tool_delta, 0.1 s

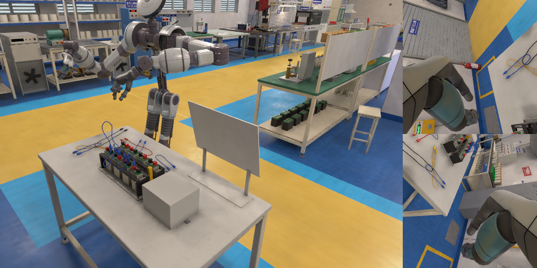R -983 535 1955, -53 76 -37, 57 0 -82, 8, tips 21 38 153, 23 79 155, 9 54 93. L -465 535 1549, -24 77 -59, 93 1 -36, 8, tips 21 -38 153, 23 -79 155, 8 -54 93. Base. Camera 920, 1 44 90, 100 -3 0

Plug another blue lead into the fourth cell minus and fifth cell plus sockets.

R500500500500500500499t500500500i500501500m500500500 L502496503498504496501t500500500i500499500m500500500 B500500500
